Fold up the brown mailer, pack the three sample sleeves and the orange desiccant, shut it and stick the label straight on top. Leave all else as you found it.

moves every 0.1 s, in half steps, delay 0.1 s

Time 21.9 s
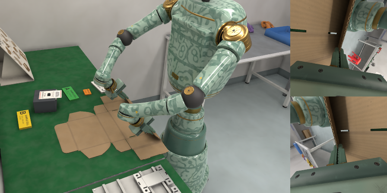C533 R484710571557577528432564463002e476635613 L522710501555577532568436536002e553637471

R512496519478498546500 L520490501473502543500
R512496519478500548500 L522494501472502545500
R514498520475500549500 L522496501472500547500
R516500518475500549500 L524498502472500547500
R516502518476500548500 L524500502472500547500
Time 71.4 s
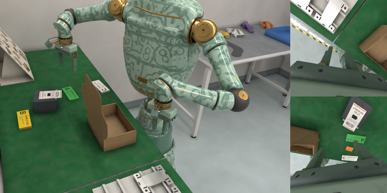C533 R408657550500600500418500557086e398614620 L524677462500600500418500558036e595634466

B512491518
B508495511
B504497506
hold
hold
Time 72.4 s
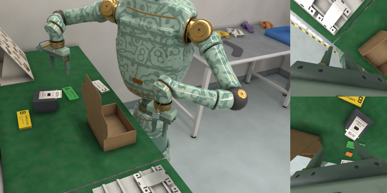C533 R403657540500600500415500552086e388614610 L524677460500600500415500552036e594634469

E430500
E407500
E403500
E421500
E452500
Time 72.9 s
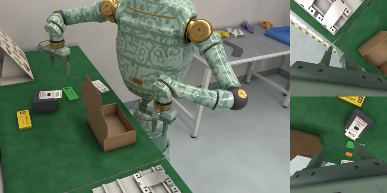C533 R403657540500600500415500552086e388614610 L524677460500600500415500552036e594634469

hold
hold
hold
hold
hold
hold
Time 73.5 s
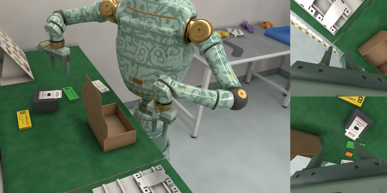C533 R403657540500600500415500552086e388614610 L524677460500600500415500552036e594634469

R465526483500478500500
R429552464500456500500
R417562459500448500500
R415562460500448502500
R417560461500448502500e524564452
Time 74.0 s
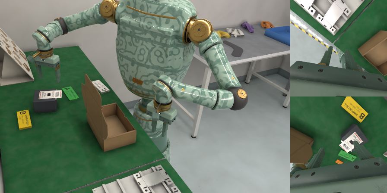C533 R388668533501600500403501523086e390623605 L524677460500600500415500552036e594634469

R417560461500448502500e529564443
R417562461500448502500
R417562459499448504500
R421564462499448504500
R430570466499452504500
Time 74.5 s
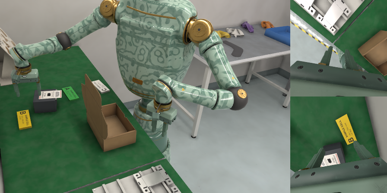C533 R366685522501600500403502474086e397637588 L524677460500600500415500552036e594634469

R456586479499470504500
R480592491499488504500
R492560498
R496520499
hold
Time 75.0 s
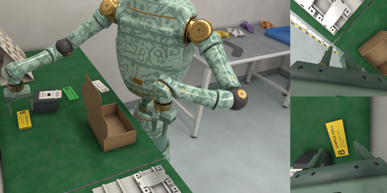C533 R357704518501600501410501456086e401640575 L524677460500600500415500552036e594634469

hold
R502534499
R503568497
R503568495
R500550498
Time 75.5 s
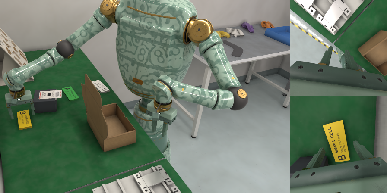C533 R357713518500600501410500456086e403641572 L524677460500600500415500552036e594634469

R500526500
hold
hold
R500500502500500500460
R500500502500500500460
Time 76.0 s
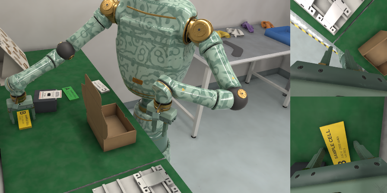C533 R358718517500600500410500456085e405641568 L524677460500600500415500552036e594634469

R500498500500500500460
R500498500500500500490
R502498500500500500490
R502500500500500500490
R500494500
R500470500
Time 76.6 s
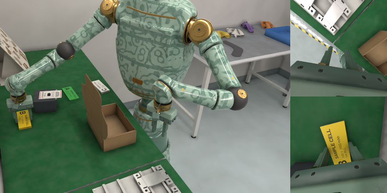C533 R358719518500600501410500456056e405641568 L524677460500600500415500552036e594634469

R500450502
R500462500
R502486500
hold
hold
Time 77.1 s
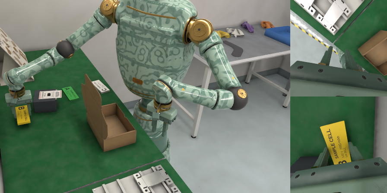C533 R358711517500600500410500456056e403641572 L524677460500600500415500552036e594634469

R499458498
R501418496
R508406500
R520412509
R539428524500494498500
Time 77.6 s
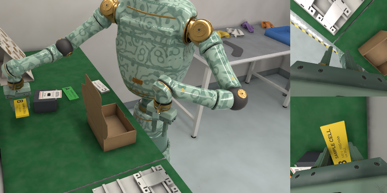C533 R358697517499600500410500456056e401640576 L524677460500600500415500552036e594634469

R560448540500488498500
R572464549500488498500
R577474554500488498500
R577480554501488496500
R580480553501488496500
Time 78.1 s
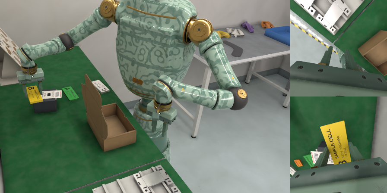C533 R374684527499600499414498448056e399639595 L524677460500600500415500552036e594634469

R580480553500486498500
R579478555502486499500
R579478555503488497500e497470555
R574480551501488496500e500474549
R546488532
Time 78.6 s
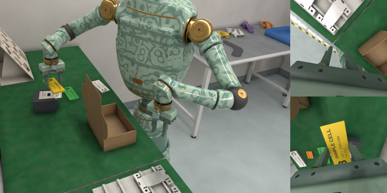C533 R393679540499600500421499439056e397632613 L524677460500600500415500552036e594634469

hold
hold
hold
hold
B496503493
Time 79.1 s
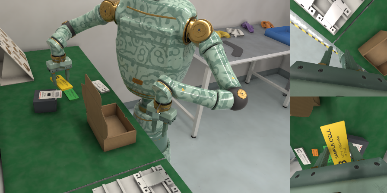C533 R401677545500600500423500436056e397630617 L524677460500600500415500552036e594634468

B490509480
B483515467
B477521455
B472526445
B469529437
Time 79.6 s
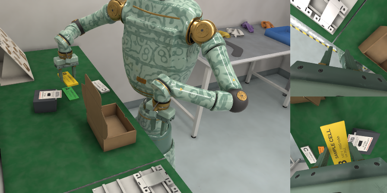C533 R409677559500600500417500444056e412630631 L522677462500600500420500560036e594634464

B467531434
B466532432
B467532433
B469529439
B472525446
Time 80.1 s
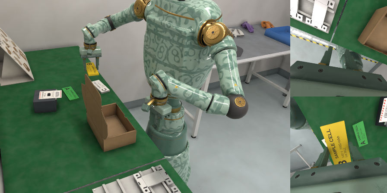C533 R434677591500600500406500466056e455630660 L520677469500600500438500578036e590634453

B478520457
B484515469
B491508482
hold
hold
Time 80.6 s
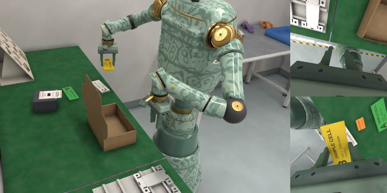C533 R452677606500600500402500480056e483630671 L520677473500600500450500586036e586634447

hold
hold
hold
hold
hold
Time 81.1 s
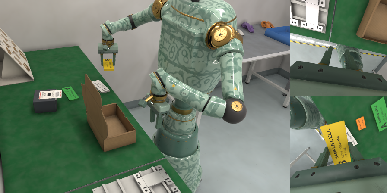C533 R453677606500600500402500480056e483630671 L520677473500600500450500587036e586634447

E507500
E530500
E562500
E593500
E611500
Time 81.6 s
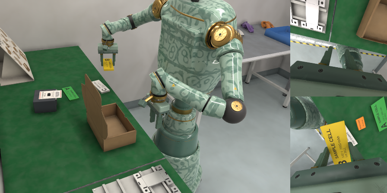C533 R453677606500600500402500480056e483630671 L520677473500600500450500587036e586634447

E610500
E589500
E556500
hold
hold
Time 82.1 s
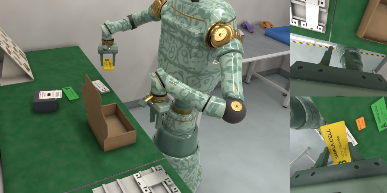C533 R452677606500600500402500480056e483630671 L520677473500600500450500587036e586634447

hold
hold
hold
hold
R509506454500496500500
R516512409500492500500
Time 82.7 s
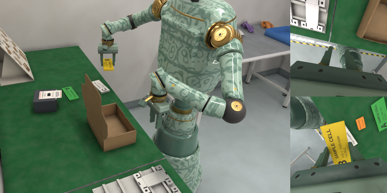C533 R453677605500600500402500480056e483630671 L520677473500600500450500587036e586634447

R520512391499490502500e464556408
R520512391499492502500e472550405
R520514395500492500500e476540402
R520514395498490499500e480534402
R521514393497490501500e487532400
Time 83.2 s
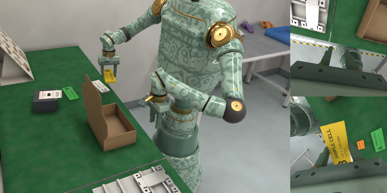C533 R457681579500600501404501473056e474643647 L520677473500600500450500587036e586634447

R521512393497492501500e494526399
R520512395497492501500e503522399
R522514396499492502500e510518397
R522514396500492500500e517514398
R520514395498490499500
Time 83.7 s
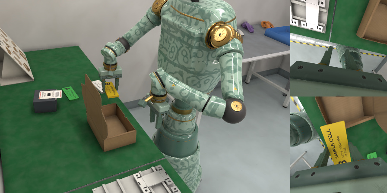C533 R463685546500600501407500464056e473649618 L520677473500600500450500587036e586634447

R520516395497490501500
R520516395497492501500
R522518396497492501500
R519528401497492501500
R514554423497494501500
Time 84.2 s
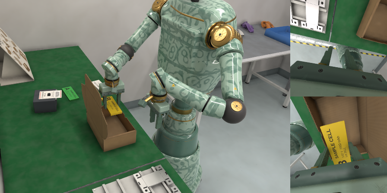C533 R469691517500600501410501456056e479648590 L520677473500600500450500587036e586634447

R511580450497496501500
R506596476496498500500
R502598495
R501576503
R501548503498500499514
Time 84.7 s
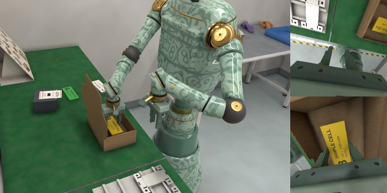C533 R470713508500600501412500453056e487646577 L520677473500600500450500587036e586634447

R499524502
hold
hold
hold
hold
R501496503
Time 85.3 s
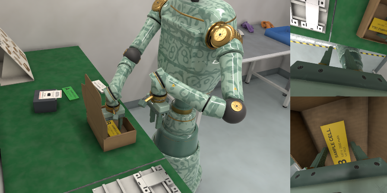C533 R470717508500600500412500453070e489646576 L520677473500600500450500587036e586634447

R501468503
R500440500
R500426500
R500426500
R499426502
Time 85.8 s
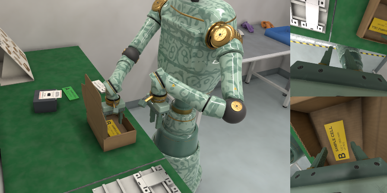C533 R470706508500600500412500453070e487647578 L520677473500600500450500587036e586634447

R498430510502500501516
R485450544502498501500
R471476581500496500500
R465488600501494498500
R465490605501494498500
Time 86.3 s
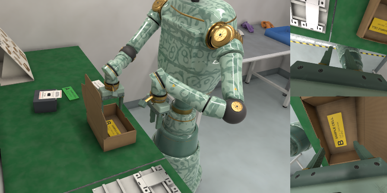C533 R467692517499600499412499452086e482648587 L520677473500600500450500587036e586634447

R466490603503494499500
R462490601503496499500
R453494597503496499500
R443496591501496498500e487494575
R430500579e492494558
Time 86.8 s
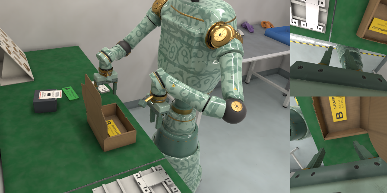C533 R456689544499600499415499448086e474650613 L520677473500600500450500587036e586634447

R419504569e489490541
R412506562e487488529
R410506556502500501500e485484520
R411506557e485482513
R411506557e485482509
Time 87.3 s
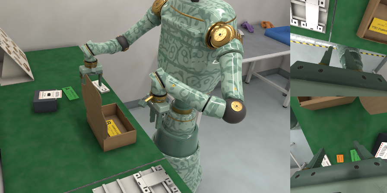C533 R434690563501600500415500447086e471648624 L520677473500600500450500587036e586634447

R409506558
R410506556
R410510554
R416518552
R442548538
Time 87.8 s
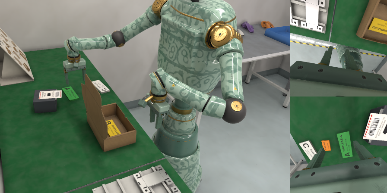C533 R409692579501600500415501447086e466641624 L520677473500600500450500587036e586634447

R470574519
R489554506
R497518501
hold
hold
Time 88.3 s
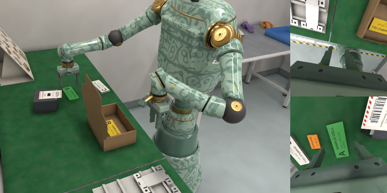C533 R401704584500600500415500447086e464639619 L520677473500600500450500587036e586634447

hold
hold
R496536498500498500500
R494568499
R496566500
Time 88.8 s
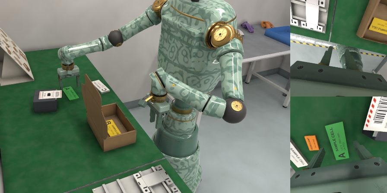C533 R400710584500600500416500446086e464639617 L520677473500600500450500587036e586634447

R498550499
R500528500
hold
hold
R499500502500498500460
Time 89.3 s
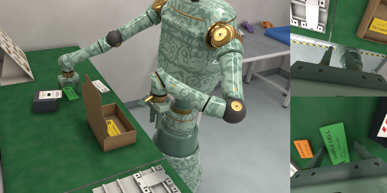C533 R400719584500600500416500446086e462636608 L520677473500600500450500587036e586634447

R500500500500498500460
R501498498500500500460
R502498501500502500490
R500498500500500500490
R500498500500500500490
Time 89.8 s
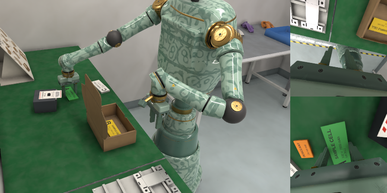C533 R400719584500600500416500446056e462636608 L520677473500600500450500587036e586634447

R500494500
R502470501
R501448503
R503462503500500500500
R502486501
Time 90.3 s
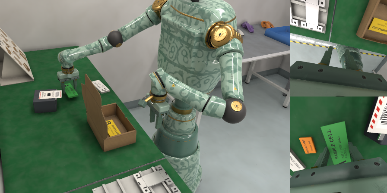C533 R399711584499600500416499446056e463638613 L520677473500600500450500587036e586634447

hold
R500498500
R504494502
R524462500
R547432497
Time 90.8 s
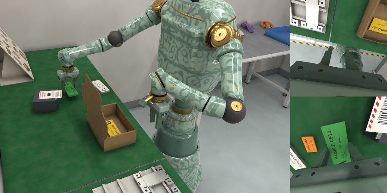C533 R401710584500600500416500446056e464638615 L520677473500600500450500587036e586634447

R566432485501502498500
R576446470501504498500
R585462457501504498500
R587474451499504497500
R586478448499506497500
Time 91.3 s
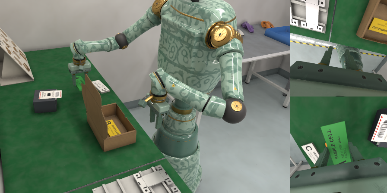C533 R420695576499600500415499448056e471646628 L520677473500600500450500587036e586634447

R586478448499506497500
R585478446501506498500
R583480440
R575486430499504497500
R568492421
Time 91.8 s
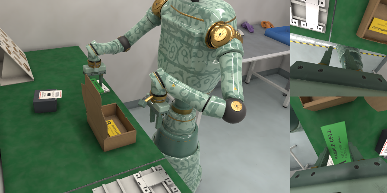C533 R442689561499600500412499452056e474650626 L520677473500600500450500587036e586634447

R558496414
R548500410e511506422
R545502408e517504416
R543502407e519498417
R543502407e521494417
